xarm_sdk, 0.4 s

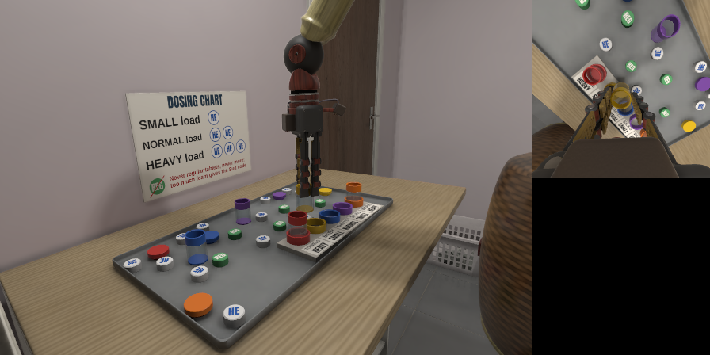R 518 180 121, 1 0 -100, 87 -50 1, 39. Camera 108 681 316, 71 -66 -26, -69 -72 -5
arm.set_servo_cartesian([518.3, 179.5, 120.7, 179.5, -0.2, 60.1])
arm.set_gripper_position(253)

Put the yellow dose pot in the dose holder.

arm.set_servo_cartesian([491.0, 181.4, 109.1, 179.9, 0.0, 60.1])
arm.set_gripper_position(217)
